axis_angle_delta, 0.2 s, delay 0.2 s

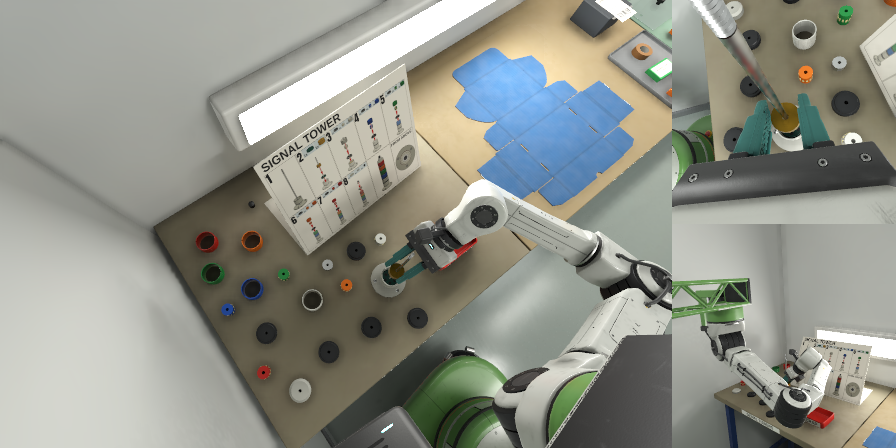R 603 -77 129, 15 69 -70, 98 -22 0, 33. Base. Camera 602 138 860, 22 -25 -94, -70 -72 2

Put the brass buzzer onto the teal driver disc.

position: 0.0 0.0 -5.3; rotation: -0.97 0.20 -0.16 0.3; gripper: 2.7
